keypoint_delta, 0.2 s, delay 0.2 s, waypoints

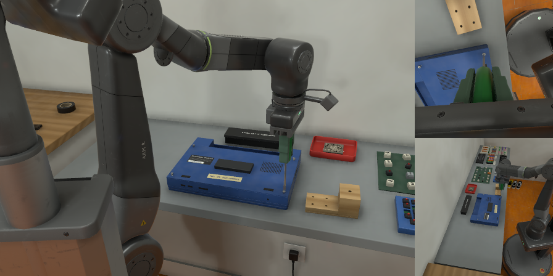R 155 466 773, 0 100 0, -44 0 -90, 24. Base. Camera 1438, -3 47 88, 100 5 0

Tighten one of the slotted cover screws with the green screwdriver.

R500499500470501478528501522 B500500500
